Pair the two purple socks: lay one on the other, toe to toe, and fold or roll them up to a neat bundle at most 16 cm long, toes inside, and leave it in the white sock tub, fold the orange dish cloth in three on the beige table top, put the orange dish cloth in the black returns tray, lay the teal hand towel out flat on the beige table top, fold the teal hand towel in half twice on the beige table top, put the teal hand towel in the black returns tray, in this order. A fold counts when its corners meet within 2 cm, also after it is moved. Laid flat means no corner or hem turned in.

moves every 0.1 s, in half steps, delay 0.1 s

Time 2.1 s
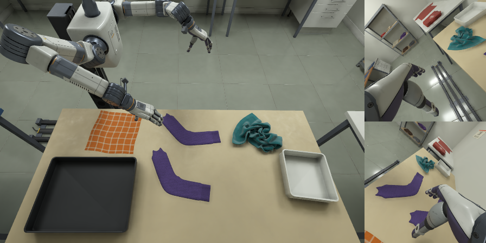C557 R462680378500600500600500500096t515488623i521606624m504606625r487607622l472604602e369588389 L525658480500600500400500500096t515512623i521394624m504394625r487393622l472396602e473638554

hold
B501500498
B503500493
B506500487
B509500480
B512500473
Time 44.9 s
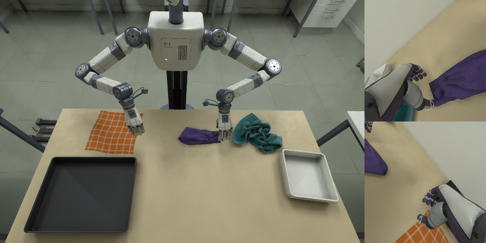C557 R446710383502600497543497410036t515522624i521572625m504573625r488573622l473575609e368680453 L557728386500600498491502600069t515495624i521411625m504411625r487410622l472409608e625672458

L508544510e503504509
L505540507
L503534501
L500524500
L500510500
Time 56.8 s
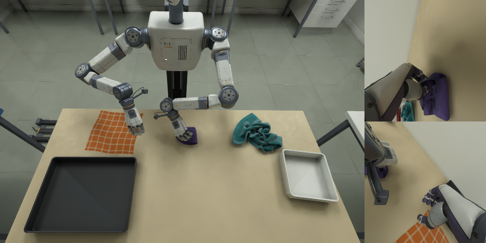C557 R446711383502600497543497410036t515522624i521572625m504573625r488573622l473575609e368680453 L509732383557582503492502600000t514456623i522440626m504445624r487448622l472446609e561676409

Lt501509501i499501499m500495501r500493500l500495500
Lt501509501l500494500
Lt501507501m500496501
Lt501508501i500498500m500495501r500497500l500495500
Lt502507501m500497500
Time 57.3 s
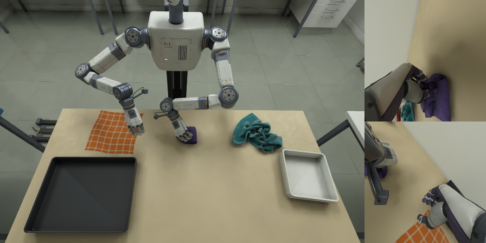C557 R446711383502600497543497410036t515522624i521572625m504573625r488573622l473575609e368680453 L509732383557582503492502600011t514466624i521440625m504440625r487441622l472438609e561676409

Lt502508501i500495500m500496500r500495500l500496500
Lt501506500i500497500m500498500
hold
hold
Lt500504500i500497500m500497500r500497500l500497500
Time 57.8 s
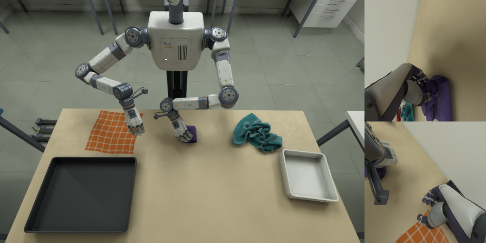C557 R446711383502600497543497410036t515522624i521572625m504573625r488573622l473575609e368680453 L509732383557582503492502600024t515475624i521436625m504436625r487435622l472434609e561676409

Lt500503500
Lt500505500i500495500m500496500r500496500l500495500
Li500497500
Lt501505500i500496500m500496500r500496500l500495500
Li500497500
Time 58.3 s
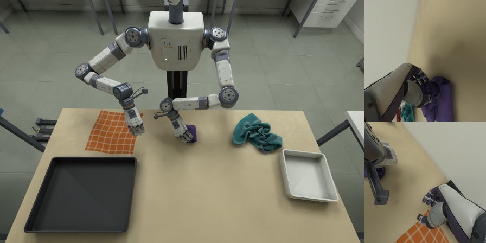C557 R446711383502600497543497410036t515522624i521572625m504573625r488573622l473575609e368680453 L509732383557582503492502600033t515479624i521431625m504431626r487431622l472428609e561676409

Lt501506500i500495500m500495500r500495500l500496500
hold
hold
Lt500501500
L497486499500500506500t500503500i500497500m500497500r500497500l500497500
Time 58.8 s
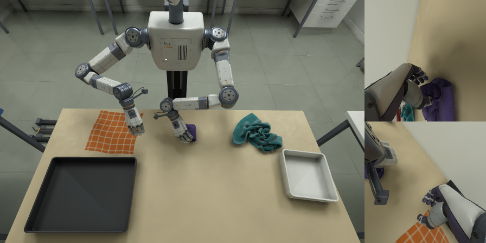C557 R446711383502600497543497410036t515522624i521572625m504573625r488573622l473575609e368680453 L509732383557582503492502600044t515485624i521426625m504426626r487425622l472424609e561676409

L496462499498500520500e525470493
L496446499498500530500t500507500i500494500m500493500r500493500l500493500e541448490
L499444498497500535500t500502500i500495500e553444494
L502458499498500530500t500503500i500494500m500494500r500494500l500493500e549458500
L504474501497500522500i500496500
